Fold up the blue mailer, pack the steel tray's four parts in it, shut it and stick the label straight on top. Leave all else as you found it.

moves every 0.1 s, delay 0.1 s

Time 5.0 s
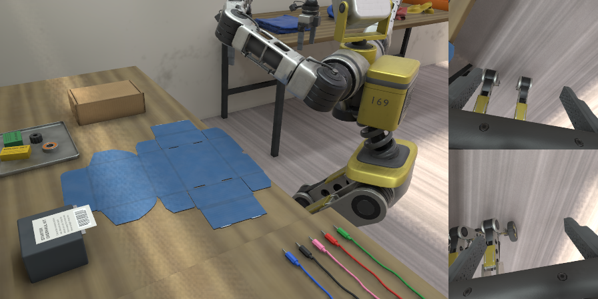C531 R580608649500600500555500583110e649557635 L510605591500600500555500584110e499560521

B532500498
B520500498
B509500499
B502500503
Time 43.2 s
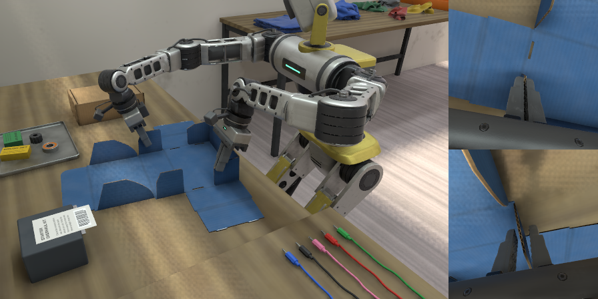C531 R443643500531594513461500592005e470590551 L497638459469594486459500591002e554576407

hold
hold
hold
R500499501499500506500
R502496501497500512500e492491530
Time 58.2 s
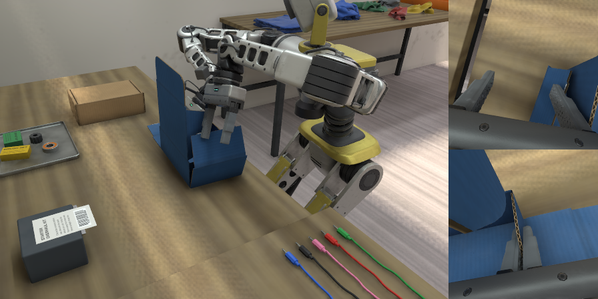C531 R460643510435568466454500589002e469589593 L494610448486586451445534576080e545556420

L495496506493496494500e486484524
L495500508e493490515
L495502508e495493511
L495504509e496494510
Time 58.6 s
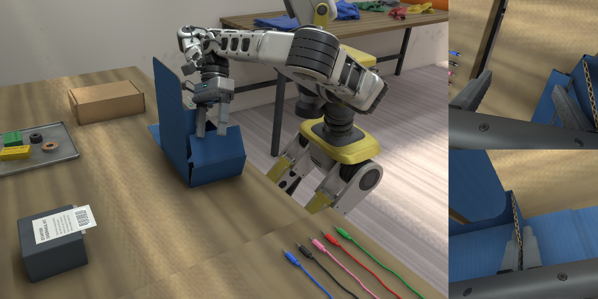C531 R460643510435568466454500589002e469589593 L492609451495583444444544570085e541550428

L495506510501501502500
L497507510502502503500
L498505507502502502500
hold
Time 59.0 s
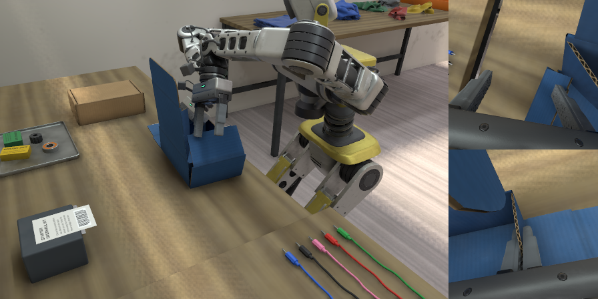C531 R460643509435568466454500589002e469589593 L491611454492583444444542571085e540550430

hold
hold
L502506507505503505500
L503511513509505511500
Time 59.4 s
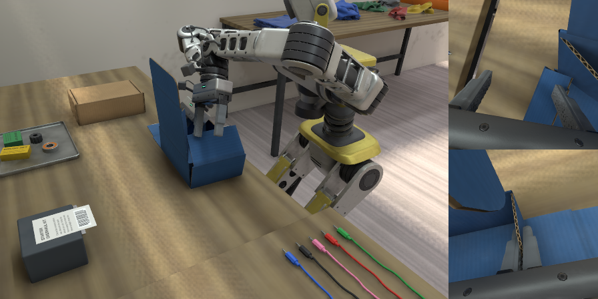C531 R460643509435568466454500589002e469589593 L491611454491583445444541572085e540550429

L506514515511507513500
L506515515512508513500
R498508502500501502500 L506517514512508512500
R499509502500500501500 L504519512512508511500
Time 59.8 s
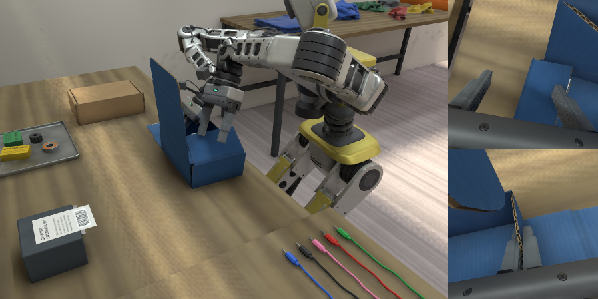C531 R460643509435567465453500588002e469589594 L493617460469587461446518582085e546554420

R500510502501500500500 L503521511509507508500
R501511501502499498500 L502523508506505506500e502512492
R502513501503499496500 L500524506
R504515501503499495500 L499524502
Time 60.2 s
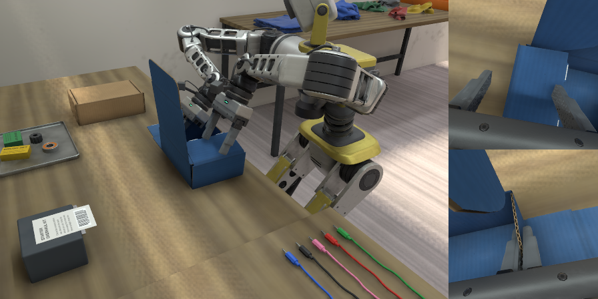C531 R460643509436569465452500588002e469589594 L494626465456586474452502588086e547559416

R504516501504498494500 L499524500
R504516500504498494500 L500522499
R503515500 L500514498
hold
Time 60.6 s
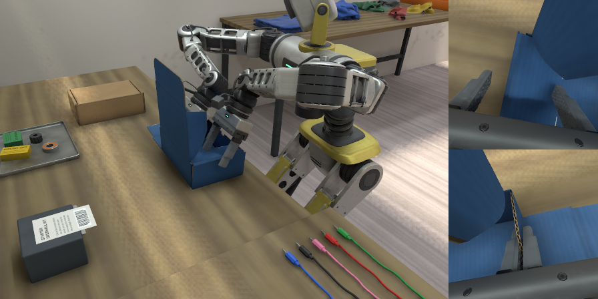C531 R461644510440573467452500588002e469588594 L494635465456586474452502588086e544564416

L500501499
R502514499501499497500
hold
hold
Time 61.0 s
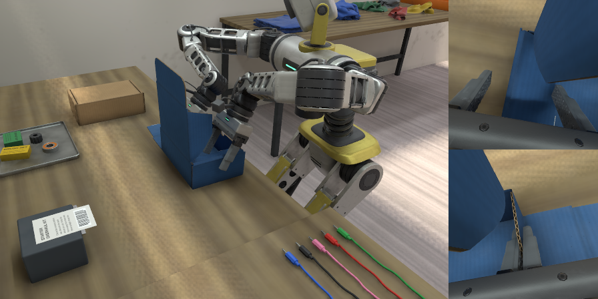C531 R461644509440573467452500588002e469588593 L494635465456586474452502588086e545564416

L500504501
L500507503500499500486
L499508505
L498508504500499499478
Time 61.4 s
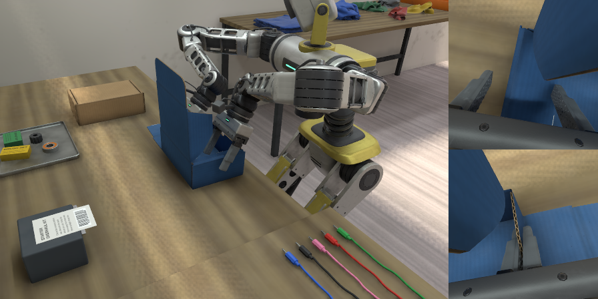C531 R461644509440573467452500588002e469588593 L495637466456586474451501587072e543565417

R502513500 L499510502
L501511497500500499488
L502510495500500500500
L502509493500500500480e503501497
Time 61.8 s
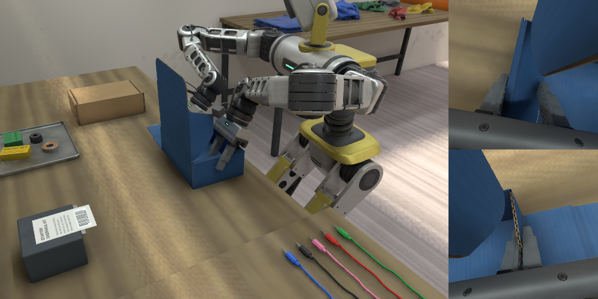C531 R461645509441573467451500587002e469588593 L495640466456586474451502587040e542567417

L502508493e503501498
L501507496500500500490
R502511500 L501507497500499500490
R501508500 L500506499500500500493
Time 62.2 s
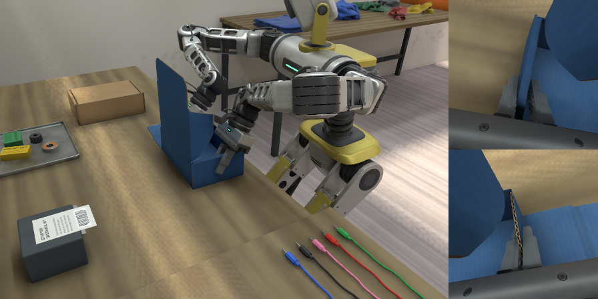C531 R461645509441573467451500587002e469588594 L496643463456586474451501587013e543568415

R501506500 L499506500
R501504500 L499508500
L499512500499499499500
L499515500
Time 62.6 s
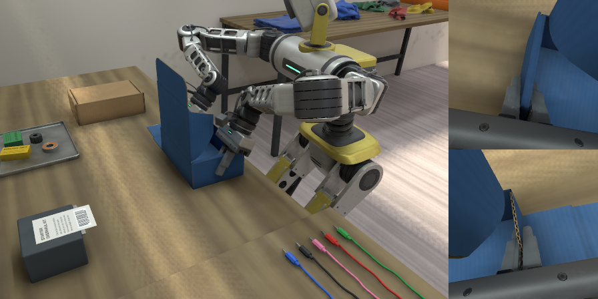C531 R461645509441574467451500587002e469588594 L496644463455586475452501588009e543569415

L499517501
L499518501
L499519501
L498520500
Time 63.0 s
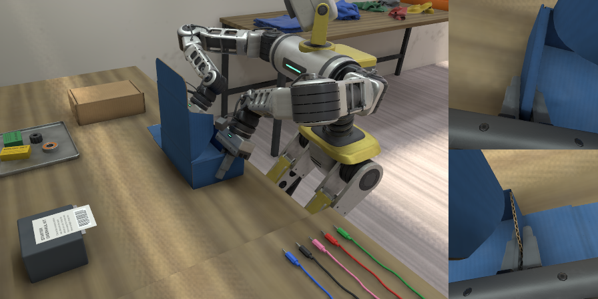C531 R461645509441574467451500587002e469588594 L496647463456586475451501587011e543571415

L498520500
L498521500498500501497
hold
hold
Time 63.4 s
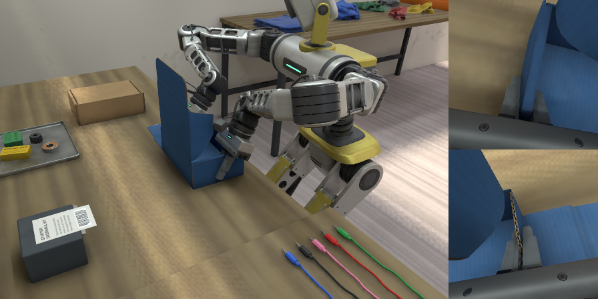C531 R461645509441574467452500587002e469588593 L497647463457587476451501587010e543571415

R498501499500500500500 L498501499500500500500
hold
L496500499
R500502500
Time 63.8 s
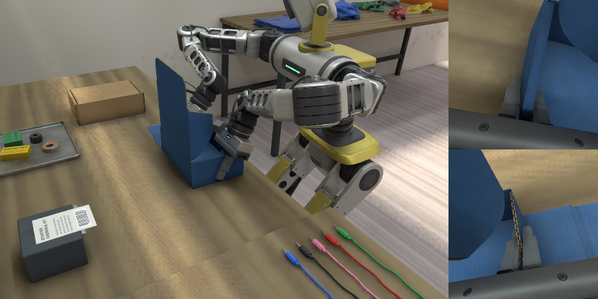C531 R461644509441574467452500588002e469588594 L497648463460589477452500588010e544571414

hold
R500502500501500499523 L498502500498499503500
L498504500497499505500
R500497501 L498506500497499506500
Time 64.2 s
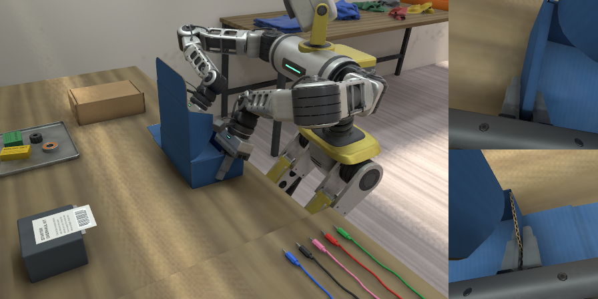C531 R461644509441574468452500588023e469588593 L497647463459588477452500588010e543571414

R501488502
R505477504
R508465506
R506465512501500497494e507478515
